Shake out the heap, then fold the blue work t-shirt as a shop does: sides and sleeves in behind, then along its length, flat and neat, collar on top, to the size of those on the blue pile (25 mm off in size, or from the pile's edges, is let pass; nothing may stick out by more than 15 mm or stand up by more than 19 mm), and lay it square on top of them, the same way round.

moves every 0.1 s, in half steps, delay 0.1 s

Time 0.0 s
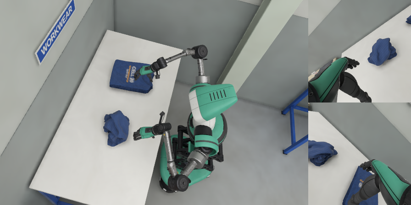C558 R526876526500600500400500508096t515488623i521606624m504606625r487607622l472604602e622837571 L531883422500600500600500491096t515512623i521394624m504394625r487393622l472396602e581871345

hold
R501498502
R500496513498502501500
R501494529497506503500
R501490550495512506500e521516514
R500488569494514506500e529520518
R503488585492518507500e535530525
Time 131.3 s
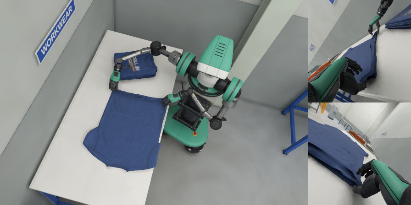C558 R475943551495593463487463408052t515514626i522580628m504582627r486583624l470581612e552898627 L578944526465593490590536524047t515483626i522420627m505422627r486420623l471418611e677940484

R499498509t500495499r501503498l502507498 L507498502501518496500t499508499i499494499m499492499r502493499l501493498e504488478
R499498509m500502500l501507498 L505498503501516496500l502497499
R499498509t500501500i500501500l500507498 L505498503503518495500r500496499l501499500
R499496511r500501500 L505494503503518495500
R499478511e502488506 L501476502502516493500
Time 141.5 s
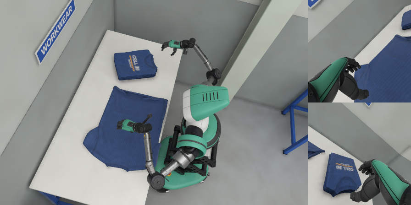C558 R572886607468595506409468527070t515504624i521590625m504589625r488590621l472592608e669898569 L501894439484598508586518453070t514496624i521411626m504411626r488410621l472409609e552897354

R468540485491502497500e484520503
R464544480491502497500e480520504
R459548475491502497500e476526503
R453550471490502495500e473522506
R448550466490502495500e471520507
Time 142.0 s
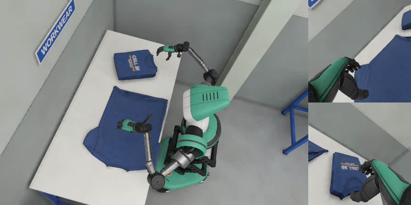C558 R563897602471596499409473530070t515504624i521590625m504589625r488590621l472592608e664903570 L501894439484598508586518453070t514496624i521411626m504411626r488410621l472409609e552897354

R445552458490502495500e466524506
R440550449491500497500e462526506
R439548444492500496500e462522506
R437546438494500495500e458520507
R435542432495498497500e456520505
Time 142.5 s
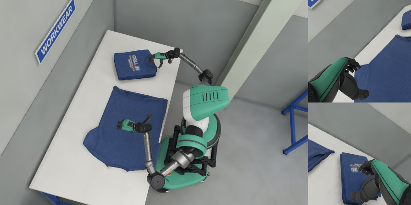C558 R548909590476597491408480533070t515504624i521590625m504589625r488590621l472592608e656908572 L501894439484598508586518453070t514496624i521411626m504411626r488410621l472409609e552897354

R435540426497496497500e453520504
R438536421e453516504
R441532418499496498500e453512504
R444528413500496500500e451510505
R447522412503496501500e451506503
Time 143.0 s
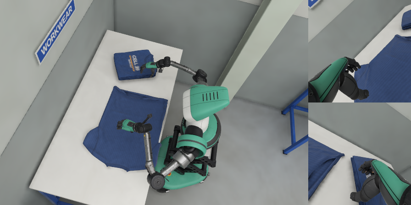C558 R533919571479597489406483530070t515504624i521590625m504589625r488590621l472592608e644912574 L501894439484598508586518453070t514496624i521411626m504411626r488410621l472409609e552897354

R451522410505494503500e453504502
R456518413505494503500e453500502
R463516413506494505500e455496503
R468514416506494505500e457494503
R473514418506492506500e461490504
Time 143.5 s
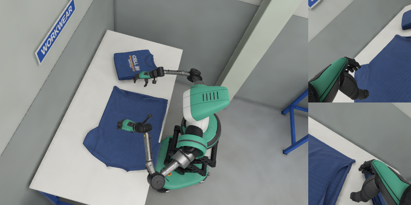C558 R521924549478597492405480525070t515504624i521590625m504589625r488590621l472592608e632912575 L501894439484598508586518453070t514496624i521411626m504411626r488410621l472409609e552897354

R478512423506494506500e463486503
R484512429508494506500e466484504
R490510434508494506500e468480504
R494512441508494506500e472480504
R496510447506494506500e476480503
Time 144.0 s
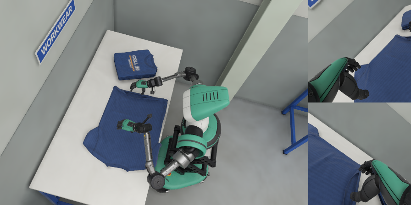C558 R517927531474596497405475518070t515504624i521590625m504589625r488590621l472592608e622908576 L501894439484598508586518453070t514496624i521411626m504411626r488410621l472409609e552897354

R498510453506494506500e478482503
R500508458506494506500e480482504
R501510464506496505500e482482503
R501508470504496505500e486482502
R502506474504496505500e488484502
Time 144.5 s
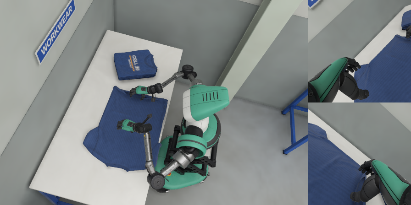C558 R516929521469595502406469513070t515504624i521590625m504589625r488590621l472592608e616904576 L501894439484598508586518453070t514496624i521411626m504411626r488410621l472409609e552897354

R506508479503496503500e490488501
R505506484503498503500e492490502
R503504489e494490502
R501502491503498501500e496492501
R502502493e496494501
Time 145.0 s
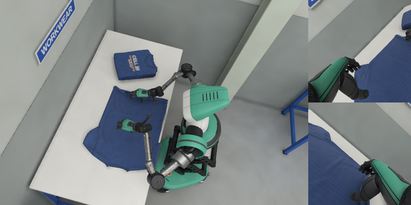C558 R517931516466594503406466510070t515504624i521590625m504589625r488590621l472592608e614901577 L501894439484598508586518453070t514496624i521411626m504411626r488410621l472409609e552897354

hold
hold
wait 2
Rt501500500i500501500
Rt519510501i501511498m500505500r500501500
Rt546535493i502523494m500518501r499512499l499503499
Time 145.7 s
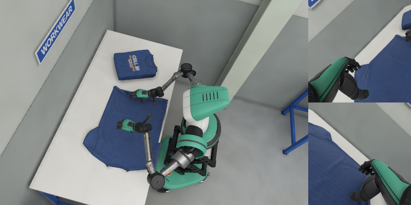C558 R517931516466594503406466509070t515504624i521590625m504589625r488590621l472592608e613900577 L501894439484598508586518453070t514496624i521411626m504411626r488410621l472409609e552897354

Rt554560476i504539483m500542493r498526496l496509496
Rt534575459i505540477m500550483r496543484l492520488
Rt496569455i503525483m501537482r496536483l490526480
Rt482543471i502510491r497522486l492522481
Rt488517488i501506493m500510491r499510491
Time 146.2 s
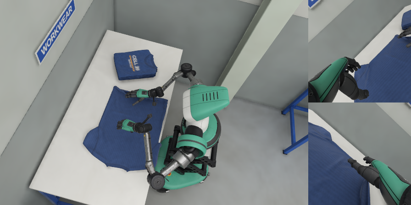C558 R517931516466594503406466509041t574584587i526637603m504643612r484632609l465609599e613900577 L501894439484598508586518453070t514496624i521411626m504411626r488410621l472409609e552897354

Rt493506497m500507493r499507493
R501506497501500502500t495502500
R501532491500502506500t496502499
R505560482502504512500t497501500r500501499
R506576477502506514500
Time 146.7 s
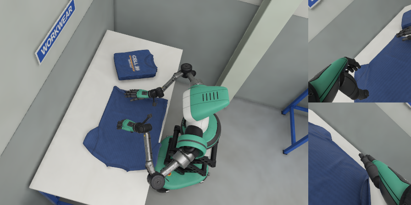C558 R517933515465593504407464509030t556603575i527643597m504653602r482644598l461620589e613901576 L501894439484598508586518453070t514496624i521411626m504411626r488410621l472409609e552897354

R505576475503504516500t500501500
R506576477501504516500
R506572479500504515500
R505556488501502510500
R501538497
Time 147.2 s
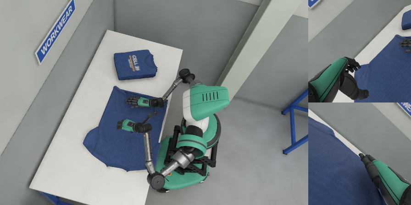C558 R518952509453588506413453513030t557603574i527643597m504653602r482645598l461620589e614913572 L501894439484598508586518453070t514496624i521411626m504411626r488410621l472409609e552897354

R501526504t499501500e501502497
R501524504t497501500
R502524506t499501500
R502524506t501499500
R501514502t501500500
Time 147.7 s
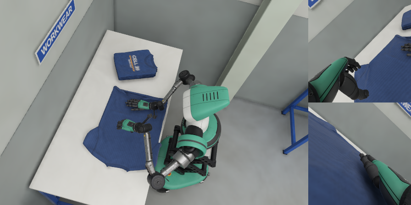C558 R518960510451587507414451512029t555604574i527643597m504653602r482645598l461620589e615915571 L501894439484598508586518453070t514496624i521411626m504411626r488410621l472409609e552897354

Rt499500500
hold
hold
R502504506
R503508510499502498500
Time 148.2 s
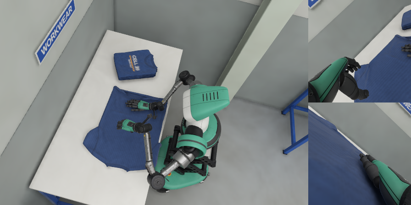C558 R518962510451587507414451512029t555604574i527643597m504653602r482645598l461620589e616916570 L501894439484598508586518453070t514496624i521411626m504411626r488410621l472409609e552897354

R504510513
R503508516
R506506525
R509502535
R511498541
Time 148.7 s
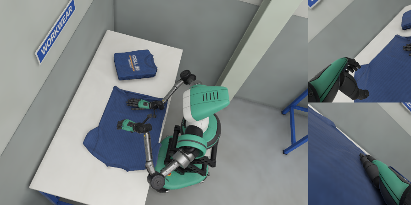C558 R519964514452588507413452513029t555604574i527643597m504653602r482645598l461620589e618915572 L501894439484598508586518453070t514496624i521411626m504411626r488410621l472409609e552897354

R511498543
R511500543
R511500541
R509498541
R509498543
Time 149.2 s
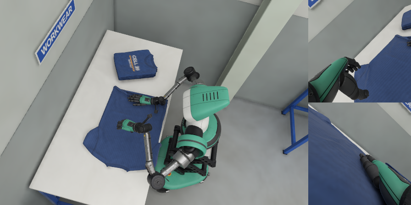C558 R522964525452588507413452513029t555604574i527643597m504653602r482645598l461620588e624909576 L501894439484598508586518453070t514496624i521411626m504411626r488410621l472409609e552897354

R511500543
R511500541
R511500541l499502497
R509498543
R509498543
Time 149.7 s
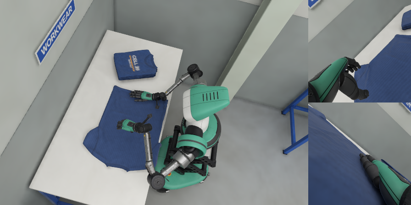C558 R525964535452588507413452513029t555604574i527643597m504653602r482645597l461620588e630902578 L501894439484598508586518453070t514496624i521411626m504411626r488410621l472409609e552897354

R509498543
R511500541
R511500543
R511500541
R508496539
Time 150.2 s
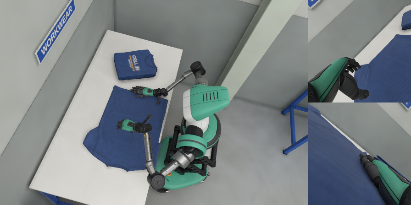C558 R527964546453588507413452513029t555604574i527643597m504653602r482645597l460620589e636896580 L501894439484598508586518453070t514496624i521411626m504411626r488410621l472409609e552897354

R496478526
R485460511
R477450501
R475448501
R473448502
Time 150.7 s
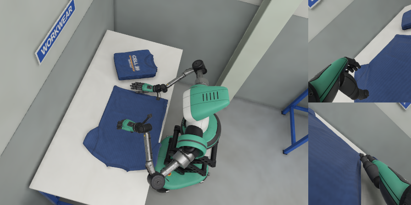C558 R525957550453588507413452513029t555604574i527643597m504653602r482645597l460620589e638891581 L501894439484598508586518453070t514496624i521411626m504411626r488410621l472409609e552897354

R477452501
R485468500
R494486500
hold
hold
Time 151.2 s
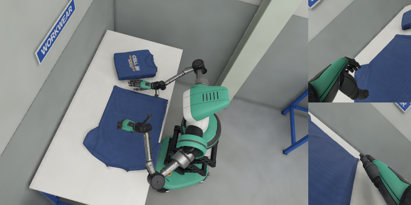C558 R520949551453588507413452513029t555604574i527643597m504653602r482645597l460620588e637890581 L501894439484598508586518453070t514496624i521411626m504411626r488410621l472409609e552897354

hold
R479476500499502490500 L469516495499494496500t501494500i500505500m500506500r500506500l500506501
R458454498498504480500e458506500 L438532488498490492500t501488500i500510500m500511500r500512500l500511501
R441436493496504472500 L417542484497488490500t500489500i500511500m500511500l500505500
R441440493496502472500 L415542482498488492500t500493500i500503500m500502500r500505500l500503499
R443442492494502473500 L417540484498486492500t500501500i500501500m500502500r500501500
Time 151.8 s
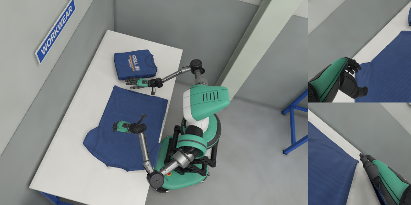C558 R514942551463593507409462516029t555604574i527643597m504653602r482645597l460621588e630891581 L492899438488599506589513457052t515486624i521419626m504420626r488420621l472418610e550898357

R446446496494502473500 L420542485498486494500t500499500i500502500m500502500r500501500l500503500
R446452496494504475500 L420542485496488495500t501488498i500509499m500506499
R446460496495504478500 L417544484496488493500t500499500i500502500m500501500
R447468498496504480500 L416542484496486493500t500501500
R448472500497506482500 L417542484498486494500
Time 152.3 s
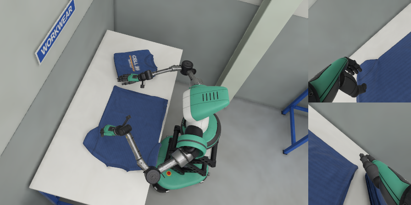C558 R501930549485599503403485520029t555604574i527643597m504653602r482645597l460621588e610894577 L471909434495600503594506467038t516478624i521426625m504424625r488422621l472420609e546901364

R448474500497506482500 L419542483498488494500
R449476499497504482500 L424538484498488494500t500501500
R466482498498502488500 L449524491497492497500
Rl500502497
hold
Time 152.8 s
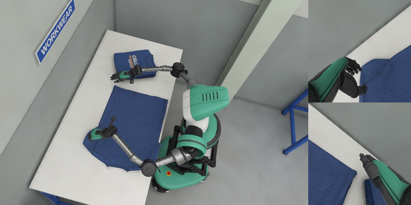C558 R489924549500600500403500523029t555604574i527643597m504653602r482645597l460621588e593892569 L453919431501600500597499476046t515483624i521423626m504423626r488422621l472420609e540900375

hold
hold
Rt504498501i500499502l500501498
Rt519481511i498491510m500494506r500498502
Rt522453530i496482517m500479516r502489511l501500501
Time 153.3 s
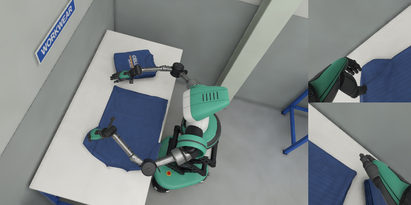C558 R489924549500600501403500523030t556604574i527643597m504653602r482645597l461620588e592892569 L453919431500600500597500477046t515483624i521423626m504423626r488422621l472420609e540900375

Rt500425543i495468523m500468518r504476519l505494506
Rt457410540i496475516m500469514r504470519l508489510
Rt445429522m500477509r503480511l509487511
Rt457462506i499491504m500484504r502485506
Rt481481497
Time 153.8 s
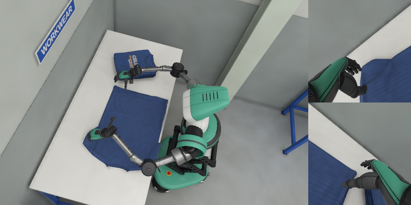C558 R489924549500600501403500523092t539506626i521611622m504616624r487615619l469610598e592892569 L453919431500600500597500477046t515483624i521423626m504423626r488422621l472420609e540900375

Rt489492498l501498502
Rt494495498l501499501
Rl501499501 B504500500
B511500499
B520501499
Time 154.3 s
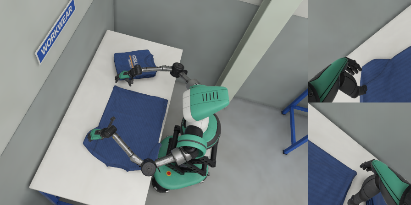C558 R489923549500600501403500523096t516488623i521605624m505606625r488607622l472605602e592892570 L453918431500600500597500477046t515483624i521423626m504423626r488422621l472420609e540900375

B526501498
B529501498
B527501498
B523501499
B515500499
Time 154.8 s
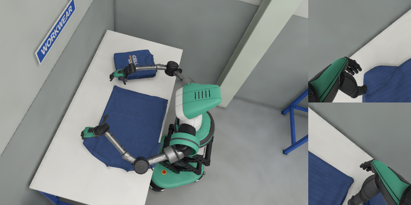C558 R477924553500600500403500524096t515488623i521605624m505606625r488607622l472604602e581892572 L440919434500600500597499476046t515483624i521423626m504423626r488422621l472420609e528900378

hold
hold
L506496498
hold
hold
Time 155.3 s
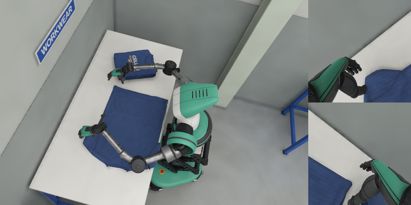C558 R474923554500600501403500524096t515488623i521605624m505606625r488607622l472604602e578892573 L437918435500600500597500476046t515483624i521423626m504423626r488422621l472420609e524900379

hold
hold
hold
hold
hold
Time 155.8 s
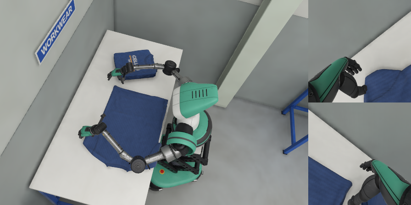C558 R474924554500600501403500524096t515488623i521605624m505606625r488607622l472604602e577892573 L437919435500600500597500476046t515483624i521423626m504423626r488422621l472420609e524900379

hold
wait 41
R500508500t500508502i500494501m499497500r500497500l500498501 L496510501i500501500m500501500r500501500l500501500
R497516499t500514502i500488501m499491500r500491500l500494503 L492522502t500499500
R496522499t500516501i500486500m500488500r500488500l500492504 L490530503
R494520500t500512500i500488500m500488500r500489500 L490528501
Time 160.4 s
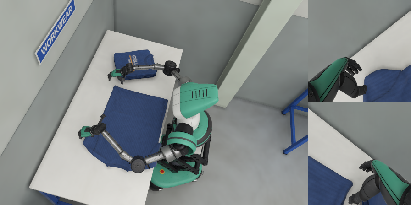C558 R474926553500600500403500524085t516498625i521596626m504600625r488601622l472600605e578893573 L436922436500600500597500476045t515483624i521423626m504423626r488423621l472421609e524901379

R496520501t499510500i500488500m500488500r500488500l501495502 L490526501
R496520501t499512500i500487500m500488500r500488500l501492503 L490526503
R496520501t500513500i500488500m500488500r500488500l501488502 L490528503
R496520499t500511500i500494500m500488500r500488500l500485502 L490528503
R496520499t500502500i500495500m500490500r500489500l500487500 L490528501
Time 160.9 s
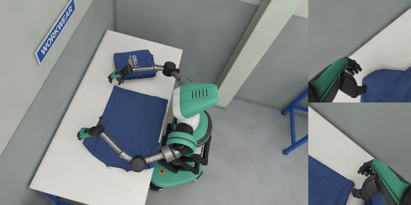C558 R472931554500600500403500524047t515517625i521576625m504581625r488582622l473585609e577895572 L433929436500600500597500476044t515483624i521424626m504424626r488423621l472421609e524903381

R496520499t500502500m500495500r500495500l500496500 L490526503
R496520499i500499500m501500500r500497500l500496500 L490528503500498500500
R497520499t501512498i500494499m500498499 L490528503
R498520501t500500499i501500500m500499500 L490528503
R496520501t501509498i500495499m500496499 L490526501
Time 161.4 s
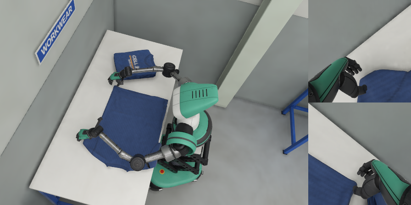C558 R471936553500600500403500524032t515525624i521571625m504573625r488574622l473575609e577897571 L431936437501600500597499477044t515483624i521424626m504424626r488423621l472421609e524905384

R498518501t500496501i500502501m500499501 L494522500
R499518498 L498518501
R500518500 L501516502
R500518500 L501516502
R500518500 L500516500
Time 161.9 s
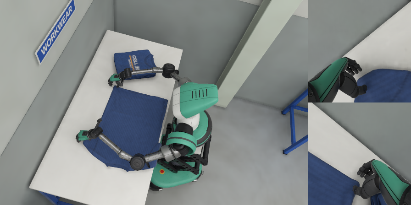C558 R471941553500600500403500524035t515522624i521572626m504572626r488573622l473575609e577898571 L429941437500600500597500477044t515483624i521424626m504424626r488423621l472421609e524907385

R500518500 L502518499
R500518500 L502518499
R502516499 L500516500
R502510499
L500502500
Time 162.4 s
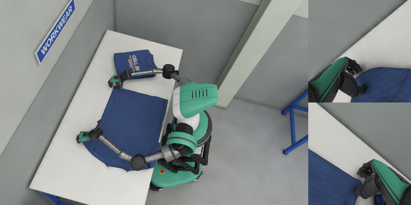C558 R471946553500600500403500524035t515522625i521572626m504572626r488573622l473575609e577900570 L429945437500600500597500477044t515483624i521424626m504424626r488423621l472421609e525908385

R501500502
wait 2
R500502500498498501500 L500504500
R498506501 L500506500
R499510503 L500510500
R498510501 L500508500501500502500
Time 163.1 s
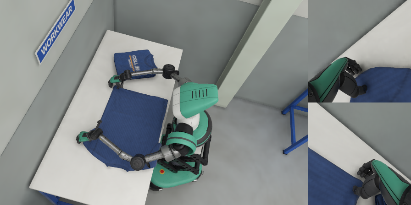C558 R471947554500600500403500523035t515522625i521572626m504572626r488573622l473575609e577901571 L429946437500600500597500477044t515483624i521424626m504424626r488423621l472421609e525909385

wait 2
L499506498
hold
Lt500500501
hold
Rt499499500
R497502499
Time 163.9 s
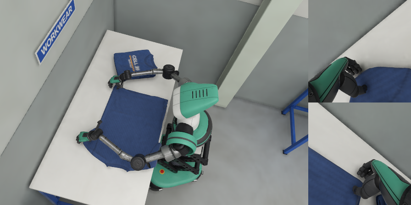C558 R470948554500600500403500523035t515521625i521572626m504572626r488573622l473575609e577901570 L429946437500600500597500477044t515482625i521424626m504424626r488423621l472421609e525909385

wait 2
Lt500501500
hold
Rt501500500
hold
R499502498
R501504497
R501506497 Lt499501500
Rt501500500
Lt499501499
hold
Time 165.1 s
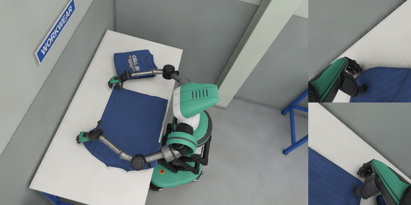C558 R470948553500600499403500523035t515522624i521572626m504572626r488573622l473575609e577901570 L429947437500600500597500477044t515483624i521424626m504424626r488423621l472421609e525909385

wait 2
R502506499t501502500i500498500m500498500r500497500l500498500 L502504499t500499501i500503500m500502500r500503500l500503500
R504506499t501504499i500496499m500498499r500492500l500493500 L506504498t500497500r500507500l500507500
R506506498t500501500m500497499r500498500l500499500 Lt501487499i500508499m500504499
Rt501502500m500499500r500496500l500495500 L506506498t500497501i500505500m500505500r500503500
R504504499t501511498i500494499m500497499r500496500l500496500 L506504498t500498501m500505500r500502500
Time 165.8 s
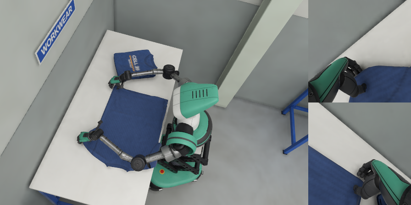C558 R471948553500600499403500523029t514525624i521569625m504570625r488569622l472571609e577901570 L430947437500600500597500477034t515476624i521429625m504427625r488429621l472427609e525909384

R504504501t501502501i500497501m500496501r500496500 L506504498t500498500i500502500m500501500r500504500l500504500
R504504501t500502501i500497501m500496500 L506506498t501485496i500510498m500504499r500506500l500506500
R504504501t500500502i500497501m500496501r500498500l500498500 L508506498t503474491i500516495m501507497r500506500
R506504498t500502501m500496500 L508504498t503473490i499515495m501509497l501504500
R506506498t501508498i500493498m500497499r500494500l500494500 L506502498t502482493i499510497m500507498r500503500l501503500
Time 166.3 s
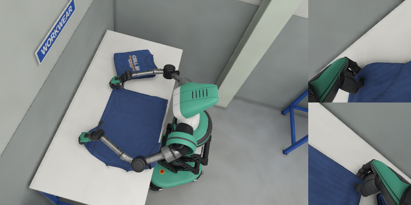C558 R472948553500600499403500523018t515531624i521563626m504564626r488564622l472566609e578901571 L432947437500600500597500477005t517458619i521442623m504435623r488436621l472433609e526910383

R506506500t502520493i500487496m500493498r500493500l500493500 L504500499i499509498m500505500r500503500l500504500
R506506500t503528488i499483494m500491497r500493500 L506500498t502487495i500511497m500505500r500504500l500504500
R504502501t502522490 L506500498t502486494i500512496m500505499r500504500l500504500
R504502499t502520491i499487495m500494498l500498500 L506500498t502485494i500513496m500505499r500504500l500503500
R506502500t502520490i500486495m500494498r500498500l500497500 L506500498t502484493i499514496m500506499r500503500l500503500
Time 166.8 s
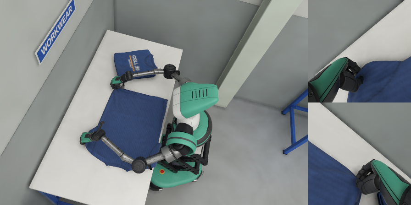C558 R473949553500600499403500523000t516542622i520557624m504557624r488556622l472558609e579902572 L433947436499600500597501477000t516456620i521441624m504440623r488441621l472439609e527911381

R506502500t503521490e504494505 L506500498r500503500l500503500
R506502500i500484495m500494498r500498500l501497500 L506502498t502482492i499515495m500506498r500503500l500503500
R504502499t502522490i499484494m501493498r500498500 L506502498i500516494m500506497
Rt502523489r500498500l500498500 Lt502481491m500507498r500502500l500502500
Rt502524489i498484493m501493497r500498500l500498500 Lt502480491i500517494r500502500l500502500
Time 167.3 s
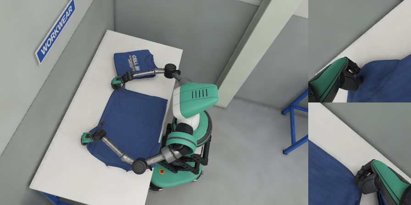C558 R474949552500600500403500523000t517542622i522556625m504556624r488553622l473554610e580901573 L434947436499600500597501477000t516456621i520442625m504442624r488445621l472443609e528911380

Ri498483493m500492497r500498500
L501502502i499518493m501507497r500502500l500502500
Rt502524488l500499500 Lt502479490m501508497
Rt502525488i498482493r500499500 Li498519493r500502500l500502500
hold
Lt502478489m501508496
Rt502526487m501492496r500499500l500499500 Lt503477489i500519492r500501500
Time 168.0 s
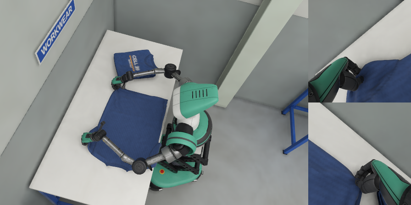C558 R475948552500600499403500523000t517542623i524555626m504555625r488550622l472552610e580901573 L435947436499600500597501477000t516457622i519443626m504443625r488449622l472447609e528911380

Ll500501500
Lm500508497
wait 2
Lt502476488m501509496
Li498520492
L501502502
R504492499 L504486501r500501500e500490492
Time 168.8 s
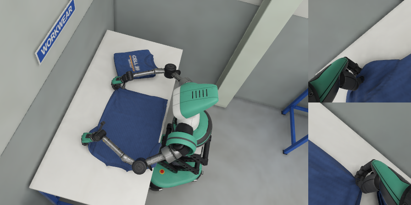C558 R474948552500600500403500523000t515543622i524554625m505555625r488549622l472551610e580901573 L434947436499600500597501477000t518457622i524443626m504444625r488450622l472448609e528911380

R506476498501500502500 L510466499
R508464498m500491496 L513448496501500502500l500501500
R510464499501500504500 L517446495501500504500
R514464498r500499500 L524448495501500504500
R518466497501500504500l500499500 L527448494501500504500
